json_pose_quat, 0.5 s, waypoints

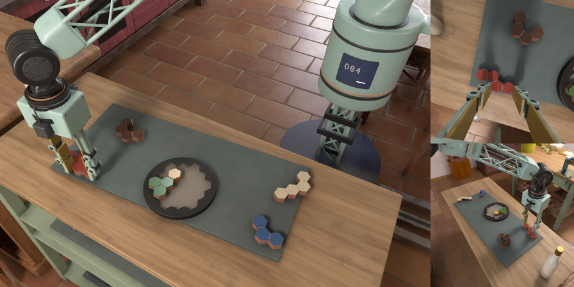R 963 -521 45, 0 0 -100, -17 99 0, 62. Camera 1307 82 787, -59 -33 -74, -49 87 0
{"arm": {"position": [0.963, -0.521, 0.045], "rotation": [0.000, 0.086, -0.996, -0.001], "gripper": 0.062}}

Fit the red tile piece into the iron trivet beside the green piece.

{"arm": {"position": [0.957, -0.503, 0.081], "rotation": [0.003, 0.136, -0.991, 0.001], "gripper": 0.059}}
